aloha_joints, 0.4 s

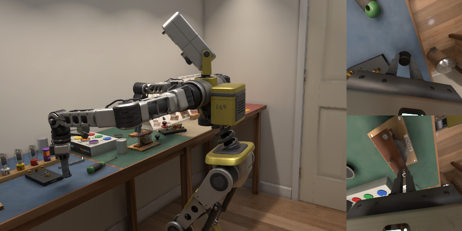R joints 85 5 -83 96 -98 88 -161, 379 88 102, 6 15 -99, -94 33 0, 9. L joints 74 85 -79 82 89 -85 41, 379 554 55, 0 0 -100, -71 71 0, 27. Torso joints 345. Base. Camera -539 1303 501, 49 -84 -21, -87 -50 -4
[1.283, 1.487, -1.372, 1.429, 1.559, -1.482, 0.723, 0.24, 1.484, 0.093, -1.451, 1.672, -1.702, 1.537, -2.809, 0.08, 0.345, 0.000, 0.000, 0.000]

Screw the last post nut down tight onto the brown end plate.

[1.283, 1.487, -1.372, 1.429, 1.559, -1.482, 0.723, 0.11, 1.473, 0.100, -1.459, 1.678, -1.713, 1.525, -2.810, 0.00, 0.345, 0.000, 0.000, 0.000]
